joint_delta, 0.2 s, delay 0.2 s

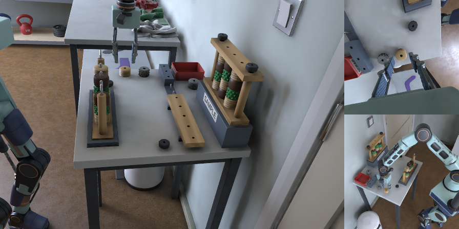R joints -24 46 26 98 -28 43 -48, 406 354 79, 0 0 -100, -92 -39 1, 51. Torso joints 417. Camera 726 -631 541, -9 82 -57, 98 19 11

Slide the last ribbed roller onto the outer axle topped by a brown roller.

R497505497499497492503500
